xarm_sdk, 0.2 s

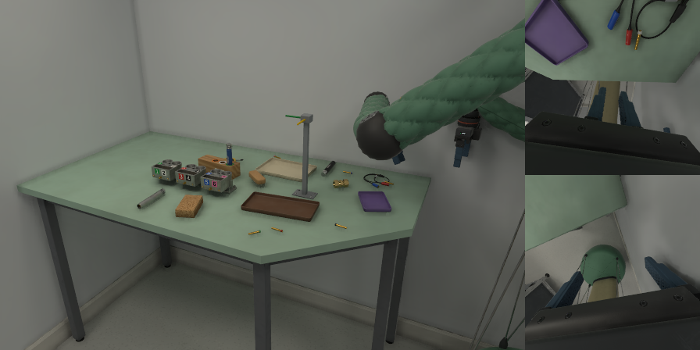R 395 -203 121, 0 0 -100, 0 -100 0, 110. L 572 -80 118, -51 8 -86, -15 -99 0, 24. Base. Camera 158 1294 658, 54 -74 -40, -81 -59 -1
right.set_servo_cartesian([394.7, -202.9, 120.9, 179.9, 0.1, 0.0])
right.set_gripper_position(850)
left.set_servo_cartesian([571.6, -79.8, 117.8, 179.9, 30.8, -8.8])
left.set_gripper_position(185)
base.move(0.0, 0.0, 0.0)

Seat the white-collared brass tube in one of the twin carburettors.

right.set_servo_cartesian([395.1, -203.6, 120.5, 179.9, 0.1, 0.0])
left.set_servo_cartesian([584.1, -101.0, 89.4, 180.1, 30.4, -3.7])
